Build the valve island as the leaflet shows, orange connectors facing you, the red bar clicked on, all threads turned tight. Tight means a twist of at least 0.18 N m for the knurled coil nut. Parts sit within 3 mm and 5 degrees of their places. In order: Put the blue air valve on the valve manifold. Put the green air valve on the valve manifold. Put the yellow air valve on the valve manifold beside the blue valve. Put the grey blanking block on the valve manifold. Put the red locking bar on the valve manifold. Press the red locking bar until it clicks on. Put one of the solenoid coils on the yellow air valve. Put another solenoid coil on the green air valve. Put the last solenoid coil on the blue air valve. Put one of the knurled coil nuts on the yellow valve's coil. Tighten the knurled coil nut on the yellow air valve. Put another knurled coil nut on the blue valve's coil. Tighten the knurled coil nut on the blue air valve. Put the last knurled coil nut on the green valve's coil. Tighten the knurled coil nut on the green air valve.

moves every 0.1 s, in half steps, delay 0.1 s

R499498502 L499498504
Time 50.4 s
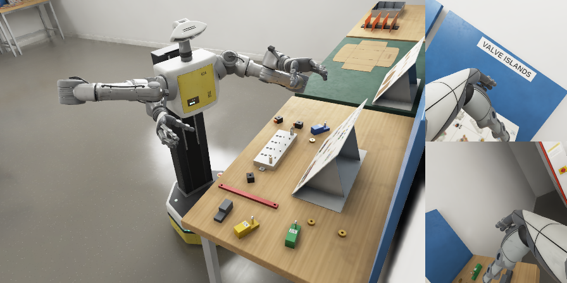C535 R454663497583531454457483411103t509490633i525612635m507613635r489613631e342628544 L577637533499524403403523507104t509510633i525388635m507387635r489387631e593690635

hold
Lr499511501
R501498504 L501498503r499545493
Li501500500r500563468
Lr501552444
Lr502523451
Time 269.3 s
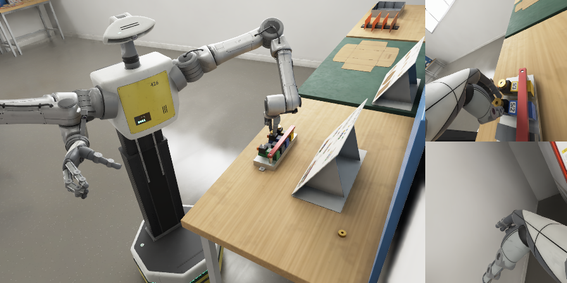C535 R410631409583531454458483411103t509490633i525612635m507613635r489613631e297596456 L549714561500600499490499401018t516466633i525433635m506431635r489455562e552609599

L497498503503592499500t500494498i500502499m500502499
L497498503501554498500t500499500i500501500m500501500r500501501
L497498503500496500500t500501500i500500499m500500501e501496492
L499496504500436500500t500501500i500499500m500499500e507502475
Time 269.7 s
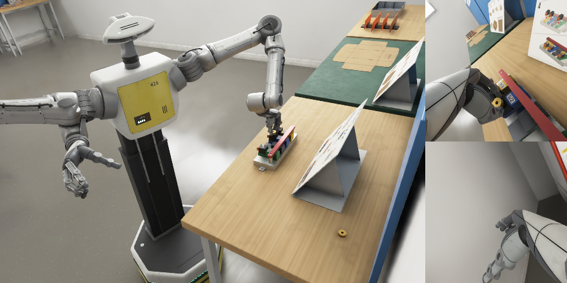C535 R410631410584531454458483411103t509490633i525612635m507613635r489613631e297596456 L549714561500600500433500426020t516467634i526432635m506431635r489455561e551607601

L499496502500398500500
L500498500500388500500t500500499i500499500m500498499
L501500503500386500500t500501500i500499500
L501498503499386502500t500501500m500499500e501512511
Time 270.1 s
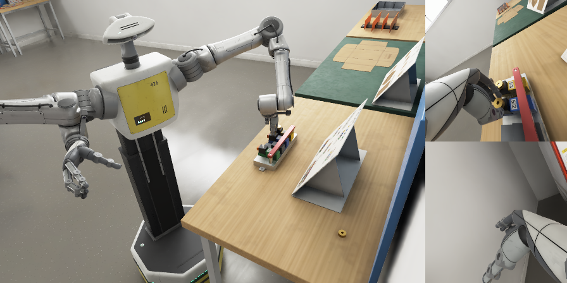C535 R410631409584531454458483411103t509490633i525612635m507613635r489613631e297596456 L549714561501600500486500401022t515468633i526431635m506429635r489455561e552609599

L501498504499384502500
L501498503497384501500r500500502
L501500504498386499500t500501500i500499500m500499500r500501505
L499500504498386499500t500502501i500498501m501499501r500501508
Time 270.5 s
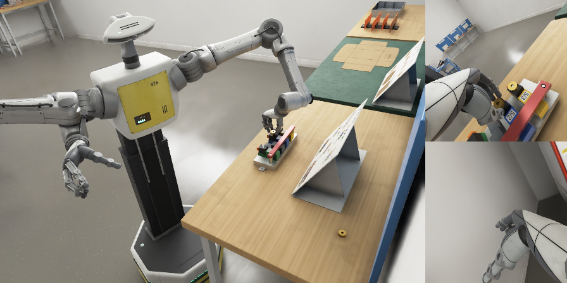C535 R410631410584531454458483411103t509490633i525612635m507613635r489613631e297596456 L549714561500600500564500423024t515470633i526430635m506428635r489455562e552612603

L499502504497386501500t500498501i500502501m501502501r500501508
L499500504497386501500t500497501m500504501r500500505
L499498504498408499500t500495499i499503499m500502499
L499496504498446499500t502484495i499509497m499508497r500500498
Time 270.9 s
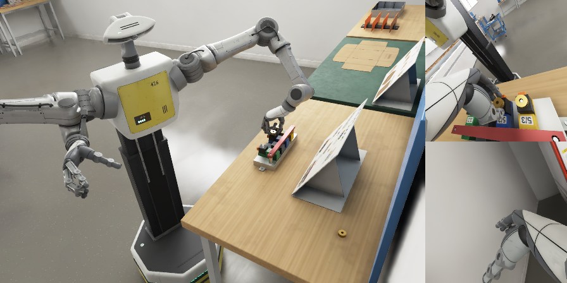C535 R410631410584531454458483411103t509490633i525612635m507613635r489613631e297596456 L549714562500600501600500493023t515469634i526431636m507430636r489457571e547612616

L499498502496504499500t501486496i499507498m500507497r500500497e500494494
L498498499498564499500t501485496i499508498m500509497r500500497e520502454
L499496497498602499500t501485496r500500497
L499498497500614500500t501483495m499509497r500500497
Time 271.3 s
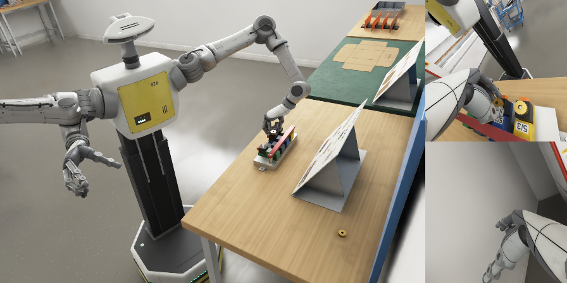C535 R410631410583531454458483411103t509490633i525612635m507613635r489613631e297596456 L549714562500600500600500497018t516466634i526433635m507431635r489457569e547611616

L496498499500616500500t501483495r500500497
L496498501503618499500t501485495m500508497r500500497e518496434
L496498501503616499500t500488496i499505498m500507497r500499497
L496496501503616499500t500489497i499504499m500506498r500499497
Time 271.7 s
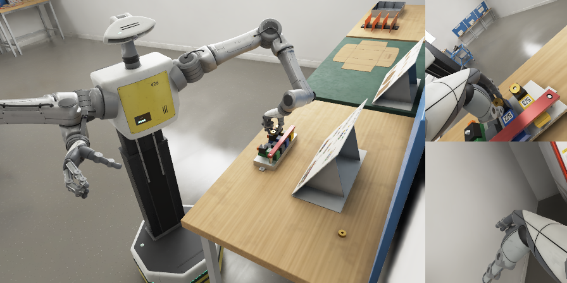C535 R410631410583531454458483411103t509490633i525612635m507613635r489613631e297596456 L550714562500600499566499425018t516466634i526433635m506431635r489456565e551612605

L496498501503616499500t500490497i499503499m500505498
L496498501501616498500t500489497r500499498e501484477
L495498502501616498500t500489497
L495496502501616498500t500490497r500499499
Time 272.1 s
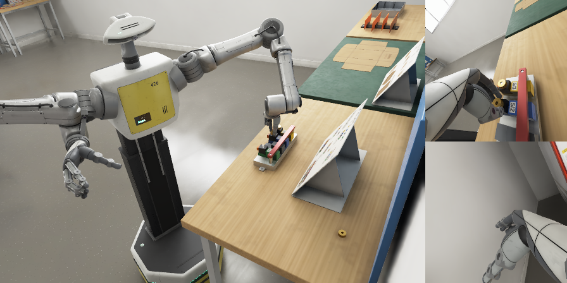C535 R410631409583531454458483411103t509490633i525612635m507613635r489613631e297596456 L550714561500600499480499402019t516467634i525433635m507431635r489455561e552608599

L495496502503592499500t500495499i500502500m500503499
L497498503501554498500t500501500i500501500m500501500r500501501
L497498503501524498500i500500499m500499500r500501501
Lt500501500i500499500
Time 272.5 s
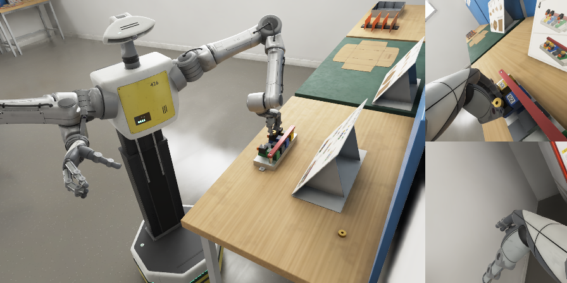C535 R410631410584531454458483411103t509490633i525612635m507613635r489613631e297596456 L549714561500600500433500426020t516467634i526432635m507431635r489455561e551607602

Lm500499500
Lt500501500i499499500m500498500
Lt500502500i499498500m500497500
Lm500498500
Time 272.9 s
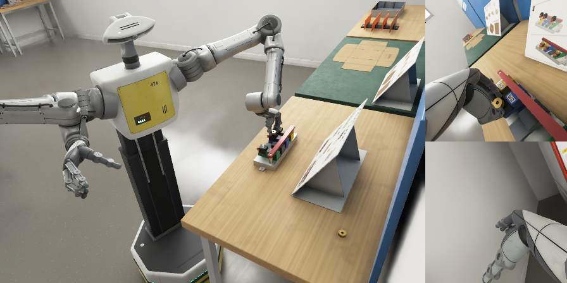C535 R410631409584531454458483411103t509490633i525612635m507613635r489613631e297596456 L549714561500600500431500428024t515469634i525430635m507429635r489455562e551607602

hold
L499498502t500501500r500501502
Li501499500r500501506
Lr500501506
Li500499500r500500506
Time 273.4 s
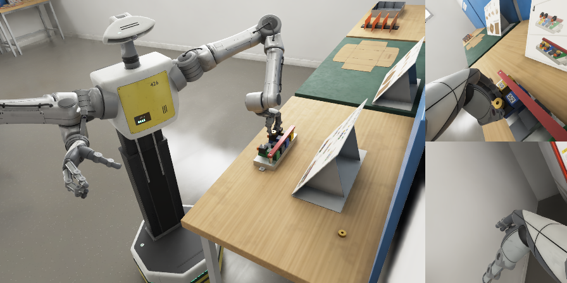C535 R410631410584531454458483411103t509490633i525612635m507613635r489613631e297596456 L549714561500600500431500428027t515471634i526428635m507427635r489457567e551607603

Li500499500r500500504
L499498504500490500500
L499496502499452502500e505502480
L500496500499412502500r500500501
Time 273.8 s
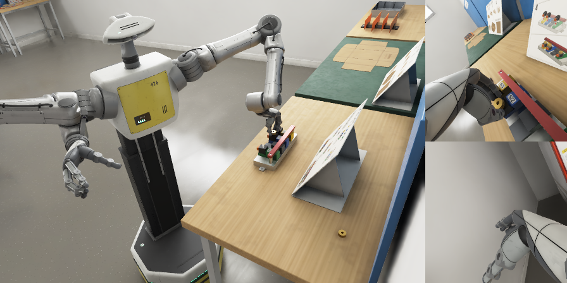C535 R410631410584531454458483411103t509490633i525612635m507613635r489613631e297596456 L549714562500600500435500424028t515471634i526427635m507427635r489457571e551607602

L501496498500390500500
L500498500500386500500
L499500502499384502500e502512501
L499500504499384502500
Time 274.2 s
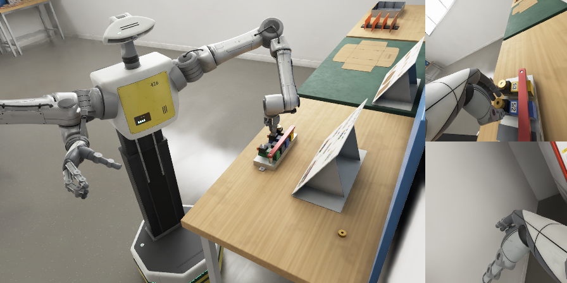C535 R410631409583531454458483411103t509490633i525612635m507613635r489613631e297596456 L549713561500600500506500400028t515471634i526427635m507427635r489457571e552610599

L501498503500386500500
L501498504499386502500
L499500502497386501500
L499502502498384499500t500498500i500502500m500502500
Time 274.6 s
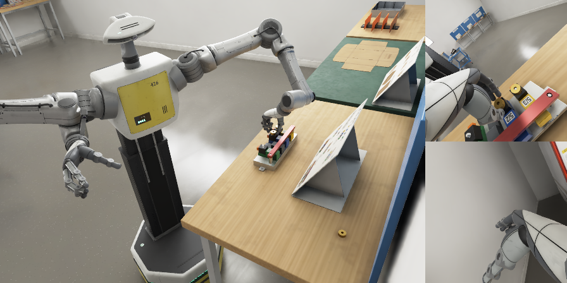C535 R410631410584531454458483411103t509490633i525612635m507613635r489613631e297596456 L549713562500600500577500437028t515471634i526427635m507427635r489457571e551612605

L499500504498384499500t501496500i500505500m500505500
L501498504497394501500t501490498i499504499m500505498r500500499
L501498504497426501500t500499500i500501500m500501500r499500500
L499498502498472499500t500498500i500502500m500502500r499500500
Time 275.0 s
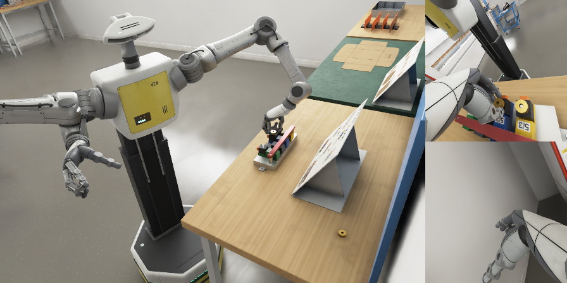C535 R410631410584531454458483411103t509490633i525612635m507613635r489613631e297596456 L550714562500600501599500512021t516467634i525431635m507430635r489457571e546612620

L498498499498536499500t501488497i499507499m500508498r500500498e511498474
L496498499498586499500t502477492i498512496m499513495r501500497
L499498497500610500500t501481494i499509497m500510496r501500497
L498498499500614500500t501482494r500500497
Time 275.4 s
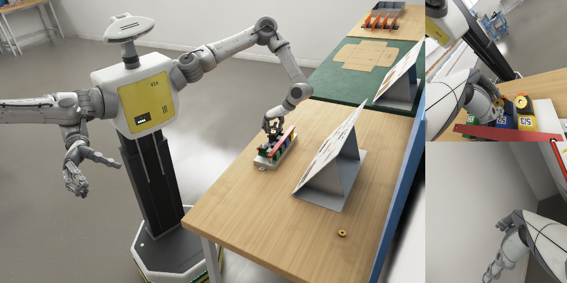C535 R410631410583531454458483411103t509490633i525612635m507613635r489613631e297596456 L549714562500600499597500476017t516466634i525433635m506432635r489457569e548612615

L496498499500616500500t501484495r500500497e520496435
L496498501501616498500t501485495i499507498m499508497r500500497
L496498501503616499500t501487497i499506499m499507498r500499497
L496498499503616499500t500489497i499505499m500506498r500499497
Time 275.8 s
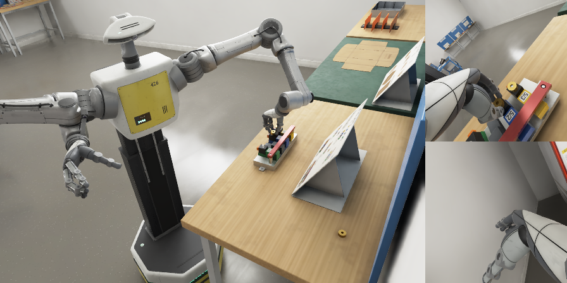C535 R410631410583531454458483411103t509490633i525612635m507613635r489613631e297596456 L550714562499600499540499408018t516467634i526433635m506433635r489456565e552611602

L496498499501616498500t500490497i499504499m500505498r500499497e503486473
L496498501501614498500t500492498i499503499m500504498r500499497
L496498501501614498500t500495499i499502500m500503499
L497498501501606498500t500497499i500501499m500502499r500499500e494486513
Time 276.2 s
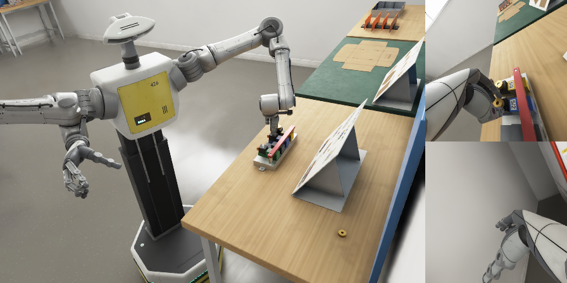C535 R410631410583531454458483411103t509490633i525612635m507613635r489613631e297596456 L549714561499600499460499408019t516467634i526432635m506432635r489455561e552609600

L497498501501574498500t500499500i500501500m500501500r500500501
L497498501501528498500t500499500i501500500m500499500r500501501
L497498501500464500500t500500499
L499498502500414500500t500501500i500499500m500499500
